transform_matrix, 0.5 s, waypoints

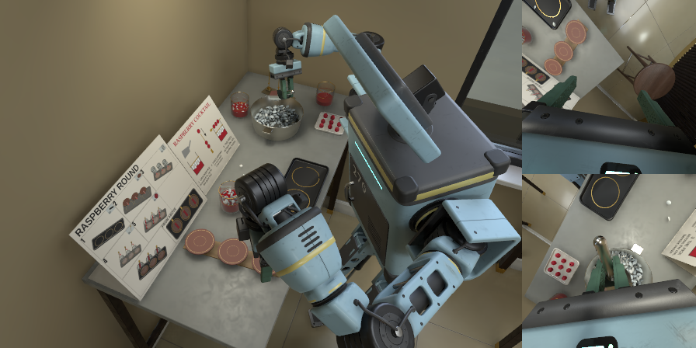R 161 -567 1083, -5 35 -94, 98 17 1, 15. L 440 180 1248, 0 0 -100, 1 100 0, 110. Base. Camera 542 608 1970, -16 -66 -74, -98 22 1
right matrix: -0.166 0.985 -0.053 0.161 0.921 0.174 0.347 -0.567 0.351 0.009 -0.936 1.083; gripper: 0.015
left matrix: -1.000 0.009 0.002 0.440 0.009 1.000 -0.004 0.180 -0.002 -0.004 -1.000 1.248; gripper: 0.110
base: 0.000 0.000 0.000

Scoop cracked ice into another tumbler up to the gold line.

right matrix: -0.153 0.986 -0.068 0.155 0.878 0.168 0.448 -0.538 0.453 0.009 -0.891 1.023; gripper: 0.000
left matrix: -1.000 -0.002 0.000 0.440 -0.002 1.000 -0.001 0.180 0.000 -0.001 -1.000 1.249
base: -0.001 0.000 0.000
